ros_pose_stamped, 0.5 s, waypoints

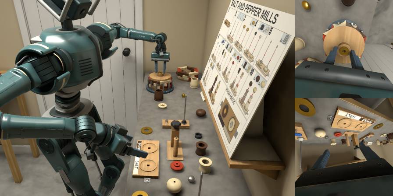R 406 -246 145, 51 60 -62, -77 64 -1, 94. L 279 540 120, 0 0 -100, -100 -9 0, 40. Base. Camera 646 -853 662, -28 85 -45, 95 31 0
right_pose: {position: {x: 0.4060, y: -0.2460, z: 0.1448}, orientation: {x: -0.382, y: 0.816, z: 0.181, w: 0.395}}
right_gripper: {position: 0.0936}
left_pose: {position: {x: 0.2786, y: 0.5404, z: 0.1200}, orientation: {x: -0.739, y: 0.674, z: -0.001, w: 0.002}}
left_gripper: {position: 0.0403}
base: {forward: 0.0000, left: 0.0000, turn_left: 0.000}

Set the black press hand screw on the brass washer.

right_pose: {position: {x: 0.4057, y: -0.2457, z: 0.1451}, orientation: {x: -0.382, y: 0.816, z: 0.181, w: 0.395}}
right_gripper: {position: 0.0941}
left_pose: {position: {x: 0.2787, y: 0.5344, z: 0.1456}, orientation: {x: -0.742, y: 0.671, z: -0.005, w: 0.005}}
left_gripper: {position: 0.0524}
base: {forward: 0.0002, left: -0.0011, turn_left: 0.000}
